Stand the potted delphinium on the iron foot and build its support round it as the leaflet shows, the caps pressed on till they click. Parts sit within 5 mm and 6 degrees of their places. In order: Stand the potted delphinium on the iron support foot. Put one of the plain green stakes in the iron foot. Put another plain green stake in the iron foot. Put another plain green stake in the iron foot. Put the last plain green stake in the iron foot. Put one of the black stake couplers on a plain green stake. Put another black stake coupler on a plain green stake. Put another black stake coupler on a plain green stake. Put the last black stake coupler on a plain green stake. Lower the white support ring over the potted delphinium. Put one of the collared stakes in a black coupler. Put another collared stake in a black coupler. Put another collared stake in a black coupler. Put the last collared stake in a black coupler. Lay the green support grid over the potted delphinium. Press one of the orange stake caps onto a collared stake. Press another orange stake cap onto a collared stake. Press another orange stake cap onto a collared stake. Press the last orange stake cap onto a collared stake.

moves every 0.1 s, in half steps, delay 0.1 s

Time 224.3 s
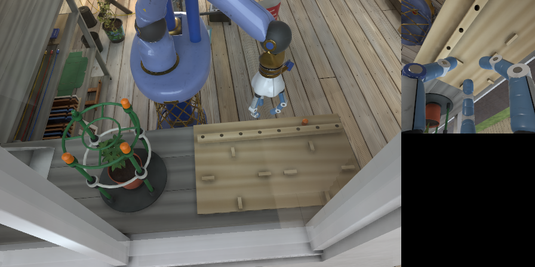C557 R541673380501600493518493402039t500473646i524514646m476514647e477581424

R588548532500510498500
R586552531500510496500
R586556531500508496500
R584562529500506498500
R580566527500504498500
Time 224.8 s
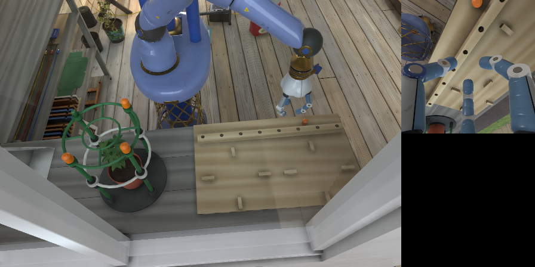C557 R564687389501600493509493401039t500473646i524514646m476514647e496595422

R576570525500506496500
R568570522500506496500
R547564513500504498500
R522550505
R508526499
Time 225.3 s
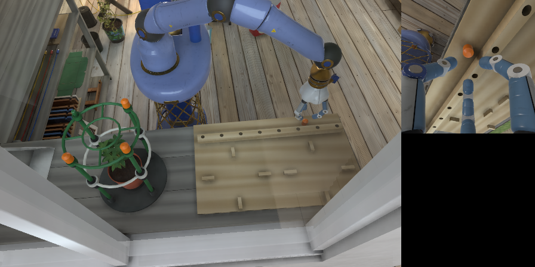C557 R581705395501600494505494400039t500473646i524514646m476514647e509612423

R502508498
hold
hold
R498498500
hold
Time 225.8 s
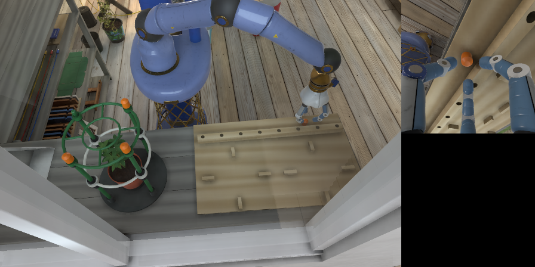C557 R581708395502600493505493400039t500473646i524514646m476514647e509612423

R500508500t500501500
R500524500t500503499i495497498m505497498
R500534500t500501500i498499500m502499500
R500534500t500506501i494497501m506497501
R500524500t500510501i492495501m508495501
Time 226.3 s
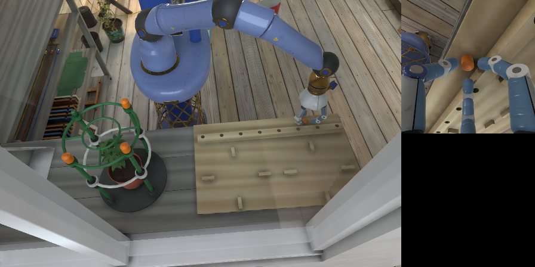C557 R581713395502600493505493400033t500475646i521512646m479512646e511615422

Rt500511500i490494500m510494500
R500500500500500498500t500503499i495497498m505497498
Rt500507497i490494495m510494495
Rt500511494i485491491m515492491
R498488500t500512494i485491491
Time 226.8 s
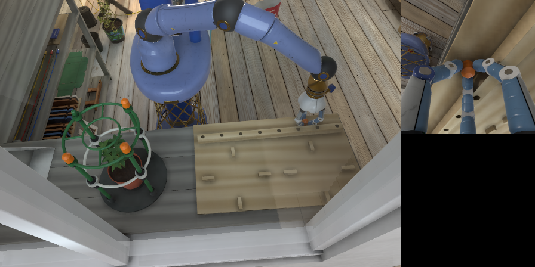C557 R581715395503600493505493400017t500483646i514508646m486507646e511616422

R496468500t500512494
R484442501i485491491m514492492
R466420500500502500500
R446412495t500513494i484490490m515492491
R429420491500504502500
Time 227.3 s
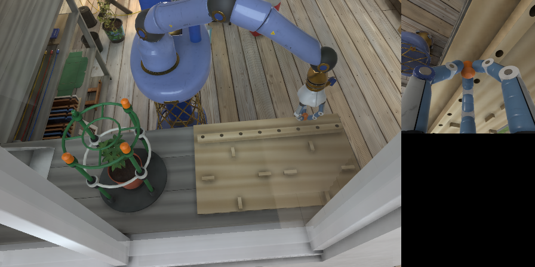C557 R576701395503600493504493400015t500484646i514508646m487507646e503602424

R419434487e432430500
R409442484
R405450482502502502500
R401450482502504502500
R403452482
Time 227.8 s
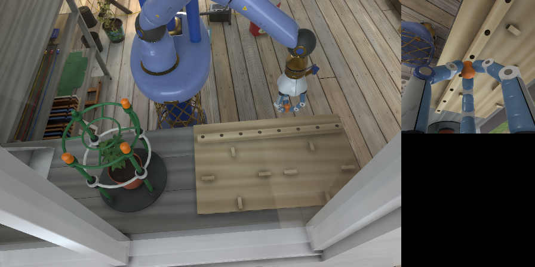C557 R553685391503600493501493400015t500484646i514508646m487507645e483584426

R405452482500502502500
R403452482
R401452482502502502500
R403452482502504502500
R405452482
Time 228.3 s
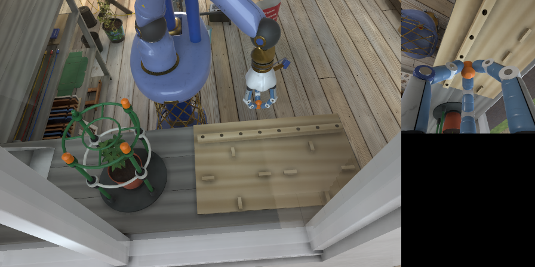C557 R528672386503600493499493400015t500484646i514508646m487507645e465572434

R403452482500502504500
R403452480
R403452480502502502500
R403450482502504502500i485489491m514492492
R403450482
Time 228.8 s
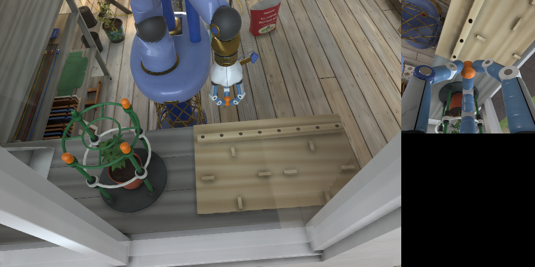C557 R502659381503600493497493400015t500484646i514508646m487507645e452567446

R403452482500502502500
R403452480500502502500
R403452480500504502500
R405452482
R403450482
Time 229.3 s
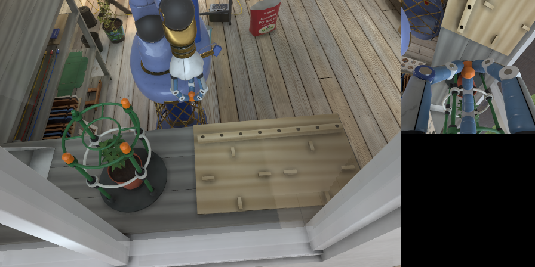C557 R476646376503600493494493400015t500484646i514507646m487507645e446565456

R403452480502502502500
R403452480502504502500
R405452480
R405452482500502502500
R403452482500504502500
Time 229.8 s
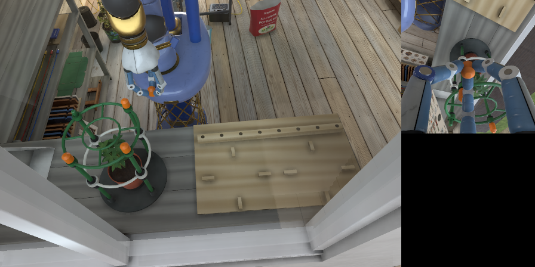C557 R450633371502600493492494400015t500484646i514507646m487507645e444565456

R405452480
R407454482500502502500
R407454482500502502500
R403456480500504500500
R401466480500504500500
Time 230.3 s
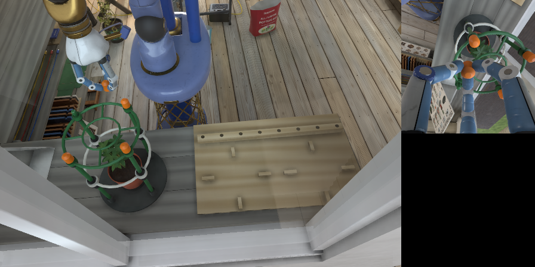C557 R424620366502600493490493401015t500484646i514507646m487507645e441566448

R403494480500504502500
R413532480
R433554482
R459558489
R484542495498502502500
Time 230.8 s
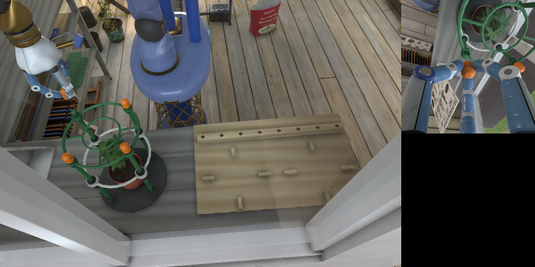C557 R402625361502600494488494401015t500484646i514507646m487507645e436568438

R498518498
R502504500t500513493i485489490m513491493
R502500500500500500500
R500500500
R500506500502500498500t500520489i477484484m522487486
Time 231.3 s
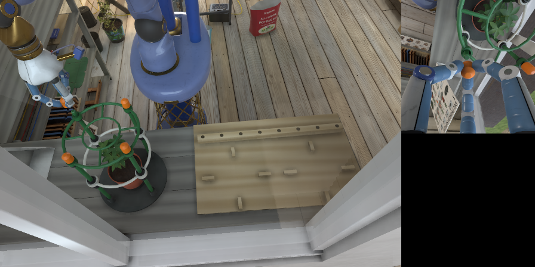C557 R401629361501600493487493401015t500484646i514507646m487507646e437568438

R500520500506500494500t500525485i472482478m527484480
R500528498507500492500i471482477
R498528496505500492500
R498524498504500494500
R500520500
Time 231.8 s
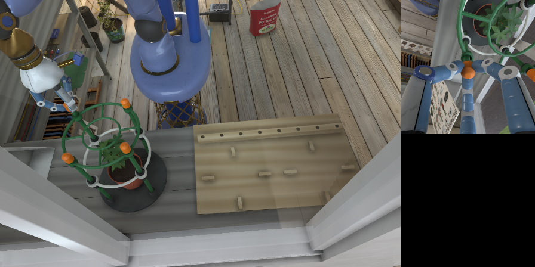C557 R401634360507600498487499401014t500484645i513507645m488506645e435570434

R500518500
R500520502
R500520502
R500516500
R502516500i472481477
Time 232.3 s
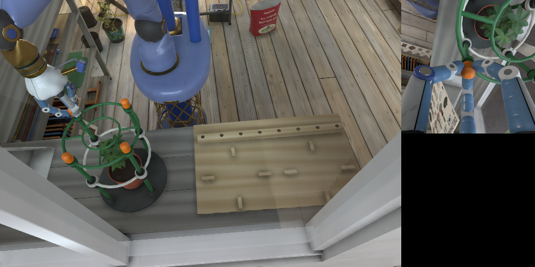C557 R401639361508600498487499401013t500485645i513507645m488506645e435570433

R500520498
R500520498
Rt500523486i470484478m528486479
R500512498
R500504498
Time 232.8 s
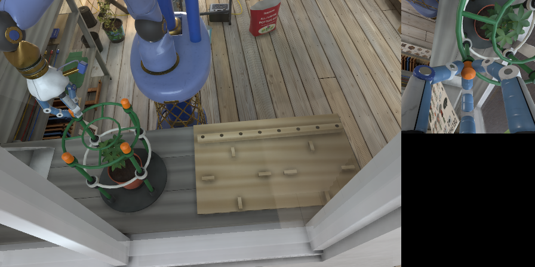C557 R401640361508600498487499401013t500485645i514507645m489505644e435570433

R500496498
R500490498
R500488500
Rt500518490i476486483m522489485
Rt500516492i478487486m520490488
